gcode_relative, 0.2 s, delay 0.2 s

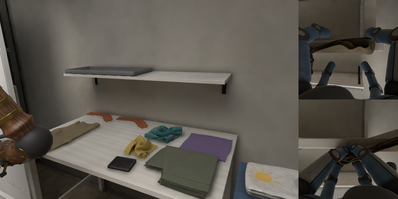R 474 -6 8, 87 0 -50, 35 71 61, 1, tips 0 -6 181, 10 1 183, -2 15 180, -17 3 180. L 443 149 2, 84 -13 -52, -25 75 -60, 116, tips 0 68 179, 68 0 179, 0 -68 179, -68 0 179. Base. Camera -103 -1020 545, 85 46 -25, 47 -88 -3

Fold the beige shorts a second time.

T1 G91 G1 X0.0 Y0.0 Z0.0 A0.0 B0.0 C0.0 S0.0
T2 G91 G1 X0.0 Y-1.4 Z-0.3 A0.0 B-0.5 C0.0 S116.6
